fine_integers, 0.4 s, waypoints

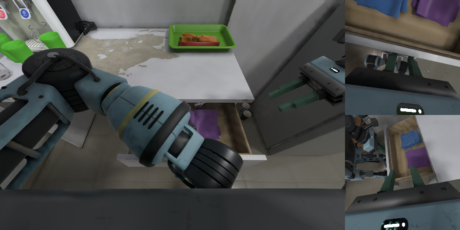R 448 -291 234, -9 74 -66, 99 -1 -15, 40. L 311 -61 85, 20 0 -98, 1 -100 0, 30. Base. Head 0 57. Camera 234 0 495, 54 0 -84, 0 -100 0
44766,-29054,23359,-17448,-16211,-6247,4000,31084,-6134,8455,31246,102,3215,2997,0,0,0,-18,10011

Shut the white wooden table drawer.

44769,-29060,23358,-17448,-16210,-6245,4000,34439,-6147,8223,30899,89,5550,3002,16,0,0,-41,9991
